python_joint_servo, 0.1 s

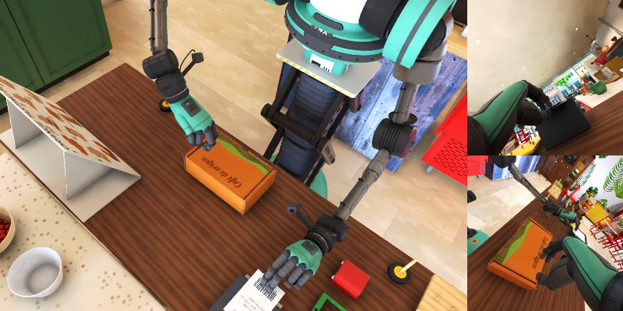R joints 94 46 -102 92 122 -53 -56, 477 -92 1027, 0 2 -100, 3 100 2, 29, tips 15 24 124, 23 69 125, 6 69 125, -10 40 66, -21 39 60. L joints 13 16 -6 75 0 17 17, 645 259 968, 90 -10 -43, -43 4 -90, 2, tips 15 -40 125, 24 -58 125, 6 -56 126, -10 -40 66, -21 -40 60. Torso joints 359. Base. Camera 913 310 1750, -50 -34 -80, -63 78 6
right.servo_j([1.632, 0.797, -1.788, 1.597, 2.138, -0.933, -0.975])
right.gripper.move(0.029)
right.move_thumb(0.015, 0.024, 0.124)
right.move_index(0.023, 0.069, 0.125)
right.move_middle(0.006, 0.069, 0.125)
right.move_ring(-0.010, 0.040, 0.066)
right.move_little(-0.021, 0.039, 0.060)
left.servo_j([0.225, 0.273, -0.099, 1.316, -0.003, 0.290, 0.297])
left.gripper.move(0.002)
left.move_thumb(0.015, -0.040, 0.125)
left.move_index(0.024, -0.058, 0.125)
left.move_middle(0.006, -0.056, 0.126)
left.move_ring(-0.010, -0.040, 0.066)
left.move_little(-0.021, -0.040, 0.060)
torso.move(0.359)
base.move(0.000, 0.000, 0.000)

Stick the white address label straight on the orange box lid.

right.move_thumb(0.015, 0.025, 0.124)
right.move_index(0.023, 0.068, 0.125)
right.move_middle(0.006, 0.068, 0.125)
right.move_little(-0.022, 0.039, 0.060)
left.gripper.move(0.000)
left.move_thumb(0.015, -0.043, 0.124)
left.move_index(0.024, -0.053, 0.125)
left.move_middle(0.006, -0.053, 0.125)
left.move_little(-0.022, -0.039, 0.059)
